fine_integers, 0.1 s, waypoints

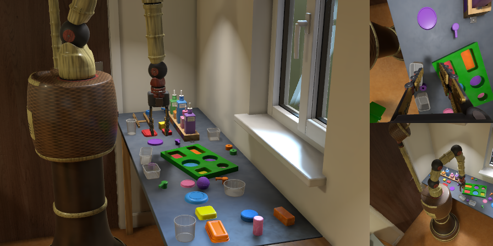R 350 -193 903, 1 0 -100, 98 -22 0, 47. Camera -248 -2188 1633, 32 89 -32, 94 -34 0
35036,-19289,90295,24488,19649,82,4728

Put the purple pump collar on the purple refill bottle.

30592,-27412,87970,24129,20040,-22,4728
